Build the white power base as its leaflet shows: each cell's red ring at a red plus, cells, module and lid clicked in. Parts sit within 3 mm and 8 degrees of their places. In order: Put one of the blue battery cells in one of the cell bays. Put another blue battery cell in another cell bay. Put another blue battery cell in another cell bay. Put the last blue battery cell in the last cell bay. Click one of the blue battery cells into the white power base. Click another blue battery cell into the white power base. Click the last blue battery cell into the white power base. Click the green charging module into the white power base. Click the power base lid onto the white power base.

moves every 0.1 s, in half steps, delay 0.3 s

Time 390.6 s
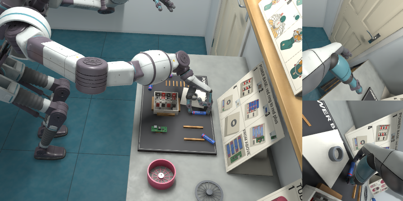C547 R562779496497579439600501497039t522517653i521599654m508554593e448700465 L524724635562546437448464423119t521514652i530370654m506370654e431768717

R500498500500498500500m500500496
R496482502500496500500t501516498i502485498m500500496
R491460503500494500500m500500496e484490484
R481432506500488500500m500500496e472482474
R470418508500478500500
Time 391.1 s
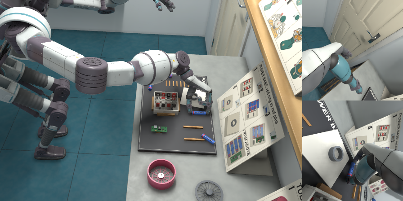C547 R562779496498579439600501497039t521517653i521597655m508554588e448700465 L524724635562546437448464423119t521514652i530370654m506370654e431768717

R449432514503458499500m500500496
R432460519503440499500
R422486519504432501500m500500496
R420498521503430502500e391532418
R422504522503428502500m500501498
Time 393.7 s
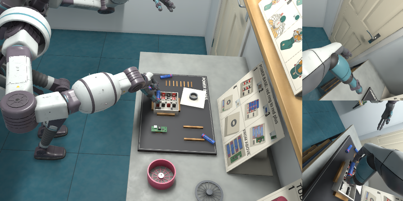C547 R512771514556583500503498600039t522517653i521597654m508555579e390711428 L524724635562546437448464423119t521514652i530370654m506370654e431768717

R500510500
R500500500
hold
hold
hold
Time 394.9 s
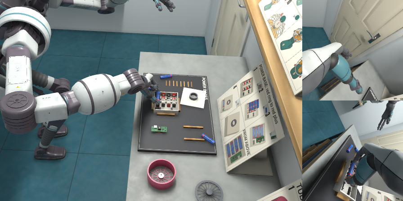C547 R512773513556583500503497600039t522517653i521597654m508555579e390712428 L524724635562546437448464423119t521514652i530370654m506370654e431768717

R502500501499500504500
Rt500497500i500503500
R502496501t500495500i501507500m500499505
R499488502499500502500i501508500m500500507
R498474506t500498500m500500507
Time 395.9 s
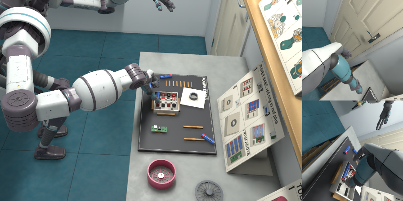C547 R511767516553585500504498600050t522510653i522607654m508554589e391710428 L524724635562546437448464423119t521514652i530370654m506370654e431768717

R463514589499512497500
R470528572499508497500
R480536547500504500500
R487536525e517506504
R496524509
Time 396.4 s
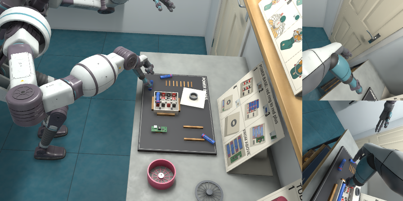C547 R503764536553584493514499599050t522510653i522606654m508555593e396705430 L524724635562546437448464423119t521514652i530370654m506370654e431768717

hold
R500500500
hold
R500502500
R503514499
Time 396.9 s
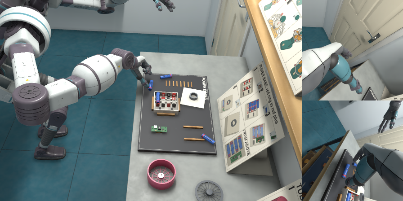C547 R501770541553584493514500599049t522510653i522606654m508555593e400705432 L524724635562546437448464423119t521514652i530370654m506370654e431768717

R507526497501500498500
R509532497
R509530497
R508524498
R507518500
R503510499
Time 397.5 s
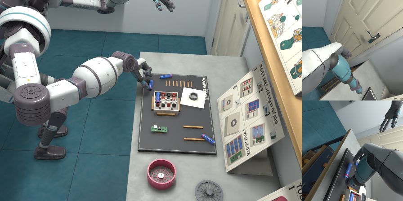C547 R502773540553584493514499599049t522510653i522606654m508555593e401706432 L524724635562546437448464423119t521514652i530370654m506370654e431768717

hold
hold
hold
Rt500502500i500497500
Rt500506500i500494500
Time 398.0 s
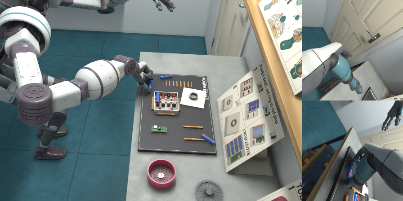C547 R503778540554584493514499599049t522510653i522606654m508555593e403706432 L524724635562546437448464423119t521514652i530370654m506370654e431768717

Rt500509500i500491500
Rt500510500i500494500
Rt500504500i500495500
Rt500502500i500496500
Rt500507499i501491499m500500497
Rt501513499i502486499m500499496
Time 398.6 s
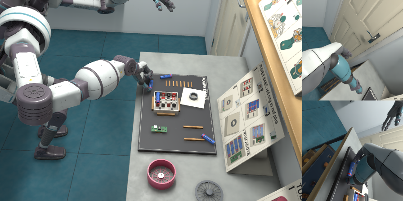C547 R503778540554584493514499599040t522517653i522599654m508555593e403706432 L524724635562546437448464423119t521514652i530370654m506370654e431768717

R500496500
R502482497t500515498i501485498m500500496
R505466493502498501500m500500496
R511444488t501515498i501486498m500500496
R519434476m500500496
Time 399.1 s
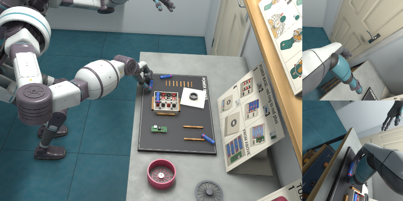C547 R503778540554584493514499599038t522517653i522597655m508554589e403706432 L524724635562546437448464423119t521514652i530370654m506370654e431768717

R536438454501496503500
R555456434501492506500m500500496
R567476420503490507500e504506501
R568498418503492507500m500501497
R561514425501494506500
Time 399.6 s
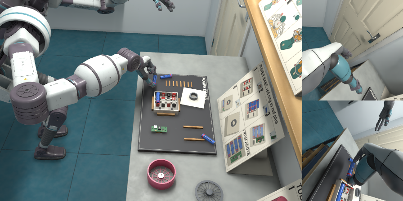C547 R509763533553585495512498599038t522517653i521597654m508554583e399704431 L524724635562546437448464423119t521514652i530370654m506370654e431768717

R551522440501494503500
R532532461
R519532476
R507520490
hold
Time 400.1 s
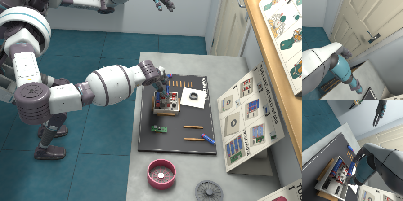C547 R524765515549587501505496600039t522517653i521597654m508555579e402705432 L524724635563546437448464423119t521514652i530370654m506370654e431768717

R499500502
hold
R500502500
R500506500
R498508499500498500500
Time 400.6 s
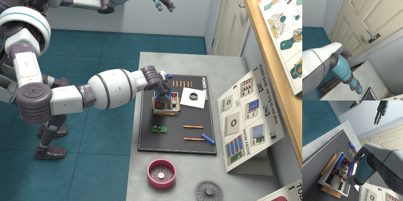C547 R525769513549587501505496600039t522517653i521597654m508555579e403706433 L524724635562546437448464423119t521514652i530370654m506370654e431768717

R498510499
R498512499
R500512500
R500512500
R500510500
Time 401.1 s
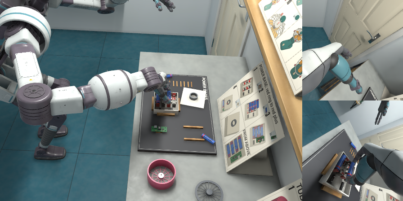C547 R525770513549587501504497600039t522517653i521597654m508555579e403706433 L524724635562546437448464423119t521514652i530370654m506370654e431768717

R500510500t500515499m500501499
hold
R500500500
hold
hold
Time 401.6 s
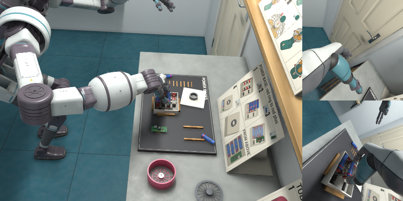C547 R525773513549587501504496600039t522517653i521597654m508556579e404706433 L524724635562546437448464423119t521514652i530370654m506370654e431768717

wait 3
Rt500511499i502489499
R500500500499500497500t500504500i501496500
Rt500499500i500501500
R500502500499500497500
R500502500499498497500i500501500
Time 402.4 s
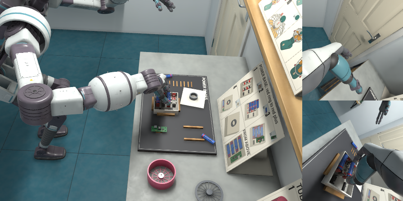C547 R525773513549587501504496600039t521517654i521597654m508556578e404706433 L524724635562546437448464423119t521514652i530370654m506370654e431768717

R500500500499500497500t500499500i500501500
R500496500499500497500t500497500i500503500
R499490502499500497500t500494500i500507500m500499504
R500476507499504497500i500507500m500498509
R500464514499510497500t500498499i500504500m500498509
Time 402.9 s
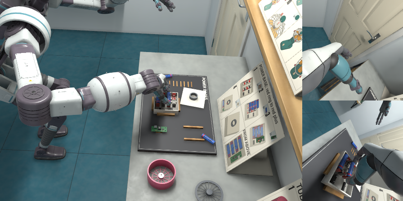C547 R525773513552586501504496600042t521515654i521599654m508556578e403707432 L524724635562546437448464423119t521514652i530370654m506370654e431768717

R499456533498522499500m500499509
R498454549498532499500t500501500i500499500m500500506
R498468557498538499500
R500486553498538499500m500501502
R499498550499538497500e534480518
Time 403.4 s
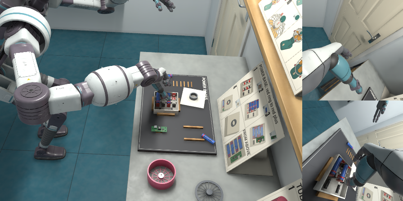C547 R525765517553585495514497599049t521510653i521606654m508554590e402705432 L524724635562546437448464423119t521514652i530370654m506370654e431768717

R500500553499540497500e545492523
R498500559497544498500e558506528
R499500565497548498500e573504538
R502500574498556496500e594488557
R502498582498562496500e615472584
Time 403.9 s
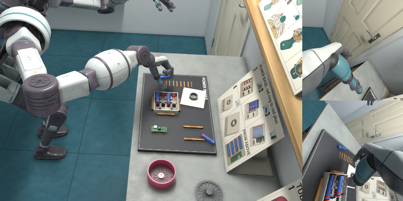C547 R525762530548584476547498588049t521511653i521605654m508555593e410698437 L524724635562546437448464423119t521514652i530370654m506370654e431768717

R502498589497566498500
R502502589496566499500
R502512582496556499500
R500530570496544499500e593492612
R498542549497526501500e564512580
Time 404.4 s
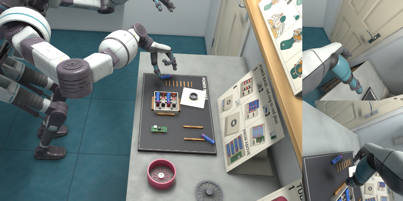C547 R524762547532583455582499558049t521511653i521605654m508555593e435694454 L524724635563546437448464422119t521514652i530370654m506370654e431768717

R498544530e535516544
R499530512e515512517
hold
R500500500500500500500
hold
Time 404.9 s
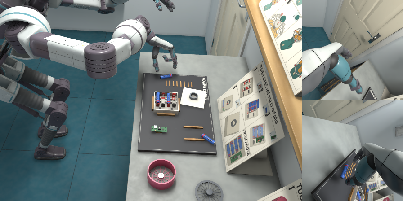C547 R524770562516582446596500528049t521511653i521605654m508555593e455692477 L524724635562546437448464423119t521514652i530370654m506370654e431768717

R500502500
R501510496
R501522491499502502500
R502530487
R502534487
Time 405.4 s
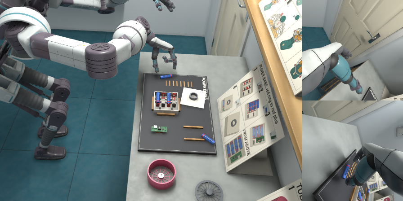C547 R524771562516582445596500528049t521511653i521605654m508555593e456693478 L524724635562546437448464423119t521514652i530370654m506370654e431768717

R503530488
R503522492
R502510497
R501504498
hold
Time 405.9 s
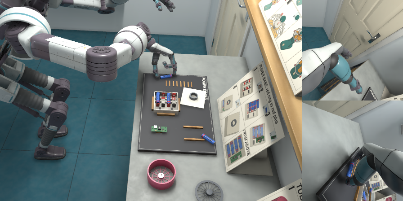C547 R525778559515582445596501527049t521511653i521605654m508555593e456696477 L524724635562546437448464423119t521514652i530370654m506370654e431768717

hold
Ri500498500
Rt500504500i500495500
Rt500508500i500492500
Rt500510500i500494500
Rt500504500i500495500
Ri501496500
Rt501506499i502491499m500500497
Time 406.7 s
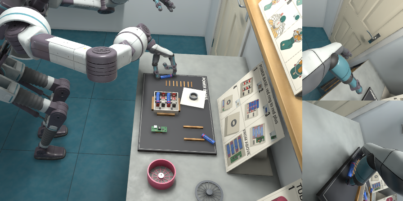C547 R525779559515582445596501527045t521513653i521602654m508555593e456696477 L524724635562546437448464423119t521514652i530370654m506370654e431768717

Rt501513499i502486499m500499496
hold
R499486497500498500500t501515499i501485499m500500496
R497466493500496500500t501515498m500500496e487490484
R496440485500490500500m500500496e472482466
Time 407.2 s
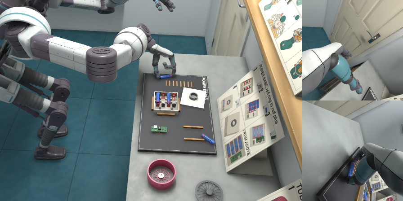C547 R525779559515582445596501527039t521517653i522597654m508554590e456696477 L524724635562546437448464423119t521514652i530370654m506370654e431768717

R494422477502484501500m500500496
R490430454502468501500
R488450433503448499500m500500496
R484480417503434502500
R483496411505430503500m500501497e358546374
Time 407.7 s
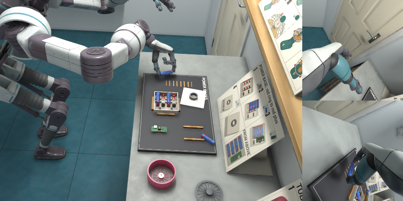C547 R524769556519582446594501534038t522517653i521597655m508554584e451693471 L524724635562546437448464423119t521514652i530370654m506370654e431769717

R485504419505436503500e370544399
R490502430503442502500e392518431
R491502438503448502500e410502451
R494502445505454503500e428502463
R495502448504458505500
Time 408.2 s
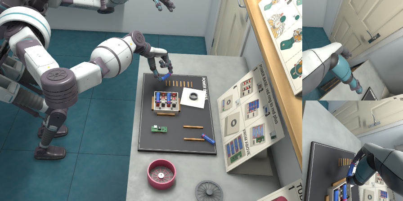C547 R521762538542584465564500577039t522517653i521597655m508555579e420698442 L524723635562546437448464423119t521514652i530370654m506370654e431768717

R493504449502460504500
R495508448502460504500
R495516443502458504500
R495524443502462504500
R496534456501478503500
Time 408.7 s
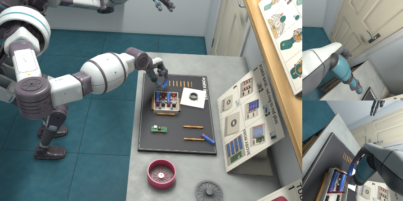C547 R520762526551585484531499595039t522517653i521597655m508555579e403700433 L524724635562546437448464423119t521514652i530370654m506370654e431768717

R496536473
R498524489
hold
hold
hold
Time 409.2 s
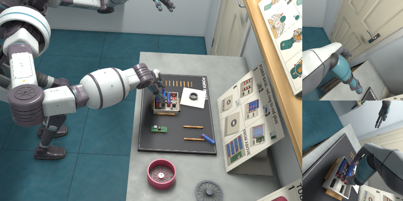C547 R519768514552585500503498600039t522517653i521597655m508555579e397706430 L524724635562546437448464423119t521514652i530370654m506370654e431768717

R500502500
R500506500502498501500
R500510500
R500512500
R500512500
R500512500
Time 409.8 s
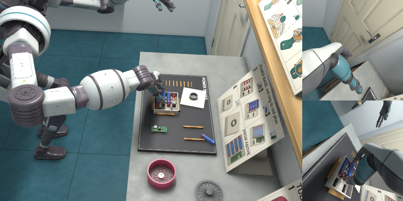C547 R519769513552586500503498600039t522517653i521597655m508555579e397706430 L524724635562546437448464423119t521514652i530370654m506370654e431768717

R500512500
R498510499
R498510499t499514499i502485498m500501499
R500500500
hold
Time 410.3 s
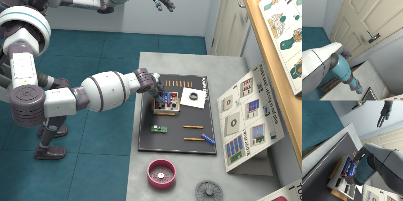C547 R519772513551586501503497600039t522517653i521597655m508555579e398706431 L524724635562546437448464423119t521514652i530370654m506370654e431768717

hold
hold
Rt501515498
hold
Rt501511499i501490499
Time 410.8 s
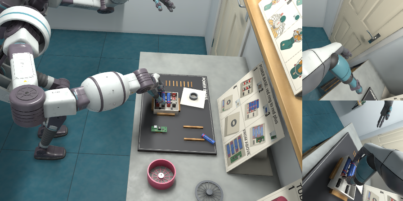C547 R519773513551586501503497600039t520517653i521596655m508556578e398706431 L524724635562546437448464423119t521514652i530370654m506370654e431768717

Rt500503500i500497500
R500500500501500503500t500499500i500501500
hold
R500500500501500503500t500499500i500501500
R500500500t500499500i500501500
R500500500501500503500t500497500i500503500
R500496500499500504500t500494500i500508500m500499505
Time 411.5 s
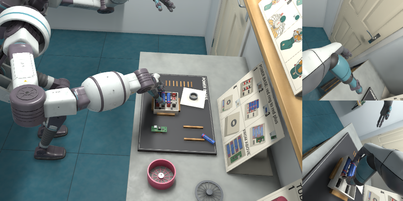C547 R519773513550586501503497600042t520515653i521598655m508556578e398706431 L524724635562546437448464423119t521514652i530370654m506370654e431768717

R503488499499502504500t501496500i501509500m500499507
R506470495499508504500t501499500i501505500m500500507
R513458487500518510500i501500500m500500507
R524452475503534517500i500498500m500500507
R535456463504546522500m500499506
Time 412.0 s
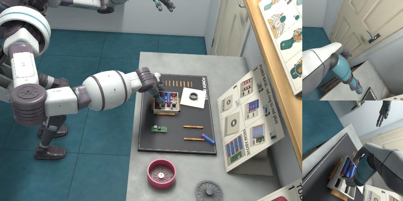C547 R519771513548588501504497600051t521510653i521607655m508555584e399705431 L524724635562546437448464423119t521514652i530370654m506370654e431768717

R543472455507556529500
R549488446511562530500
R551498443514564529500
R550500442516564526500
R548500441520564524500
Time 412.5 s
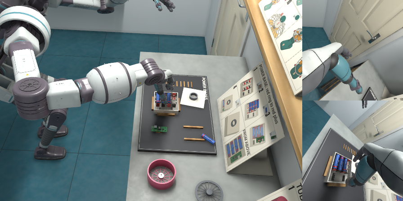C547 R525762505531595492535497594049t521511653i522605655m508554592e402699433 L524724635563546437448464423119t521514652i530370654m506370654e431768717

R546500440524564521500e518492510
R547500438526564518500e513500506
R546502437526564515500
R546502437528564512500
R543502437530564509500
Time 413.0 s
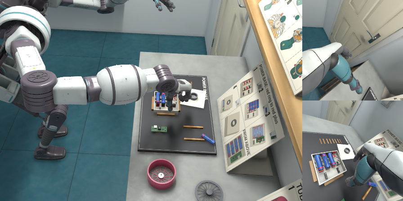C547 R537761489501600502584498554049t521511653i522605655m508554593e409694437 L524724635563546437448464423119t521514652i530370654m506370654e431768717

R541504436532566503500
R540504438532566500500
R539504437532564495500
R537504438532564493500
R535506442530564489500
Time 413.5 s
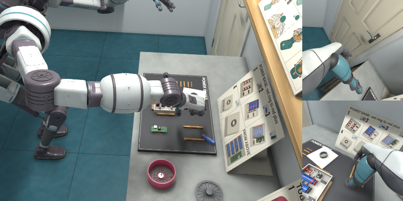C547 R549762474501596529600500498049t521511653i522605655m508554593e411694438 L524724635562546437448464423119t521514652i530370654m506370654e431768717

R535506446527560485500
R533518448523554484500
R534532451519546486500
R527544465511528491500
R517546478
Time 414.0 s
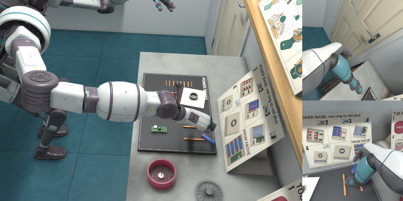C547 R558762461526585546587501450049t521511653i522605655m508554593e408694437 L524724635562546437448464423119t521514652i530370654m506370654e431768717

R508530488
hold
hold
hold
R505512503
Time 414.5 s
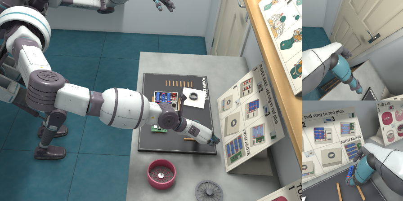C547 R565770452541578547574501433049t521511653i522605655m508554593e412695438 L524724635562546437448464423119t521514652i530370654m506370654e431768717

R512524508499502502500
R515532510
R513532509
R510526507
R505520506
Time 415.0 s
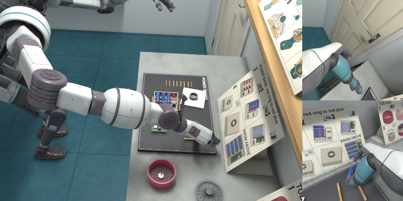C547 R566772453541579546574501433049t521511653i522605655m508554593e414694439 L524724635562546437448464423119t521514652i530370654m506370654e431768717

hold
hold
R500500500
hold
Rt500502500i500498500
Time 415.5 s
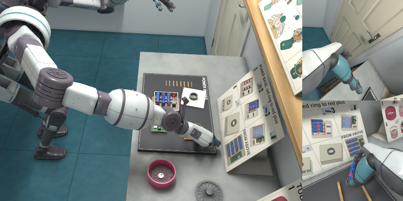C547 R568778455541579546573501432049t521511653i522605655m508554593e418695442 L524724635562546437448464423119t521514652i530370654m506370654e431768717

Rt500505500i500495500
Rt500508500i500492500
Rt500510500i500495500
Rt500504500i500495500
Rt500501500
Rt501506499i501490499m500500497
Rt501513499i502486499m500499496
R500496500
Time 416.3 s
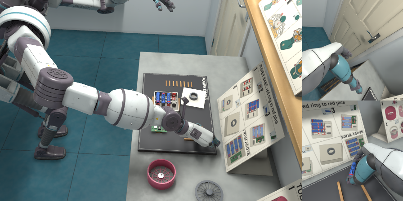C547 R568778455541579546573501432039t521517653i521600655m508554593e418695442 L524724635562546437448464423119t521514652i530370654m506370654e431768717

R498480503t501516498i502485498m500500496
R494460508497504501500i501485498m500500496
R488436521495510504500m500500496
R481422535493514507500m500500496e476472493
R465436566490526515500
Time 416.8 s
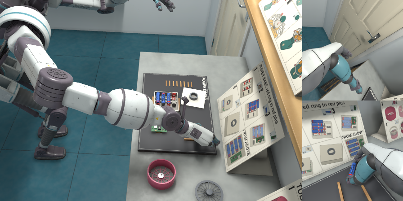C547 R568777455541579546573501432038t521517653i522597655m508554588e418694442 L524724635562546437448464423119t521514652i530370654m506370654e431768717

R451460593485540521500m500500496
R444478610480548525500
R444490614481548528500m500501497
R444498614486548531500
R443498611489550534500
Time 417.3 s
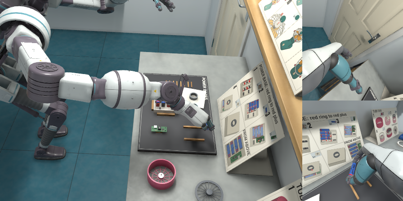C547 R560763467541585532559502419038t521517653i521597655m508554582e415686442 L524723635562546437448464423119t521514652i530370654m506370654e431768717

R443498611492550536500
R444502610494548537500
R448514600497540532500e578492588
R456526586499532526500e563522557
R468540553500518517500e543530532
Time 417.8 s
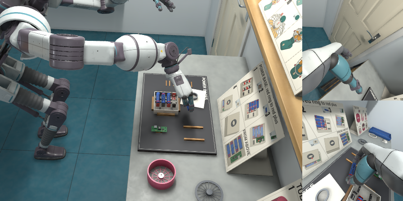C547 R545762494526596507518502402038t521517653i521597655m508555579e433668462 L524724635562546437448464423119t521514652i530370654m506370654e431768717

R482542529
R491528513
hold
R501500503
hold
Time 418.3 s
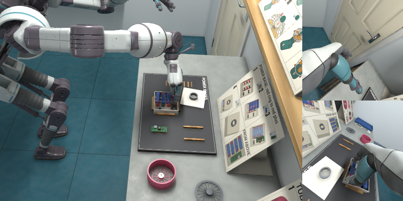C547 R535768512510599501495501400038t521517653i521597655m508555579e446670475 L524724635562546437448464423119t521514652i530370654m506370654e431768717

hold
hold
R500502500
R498506499500502500500
R498508499
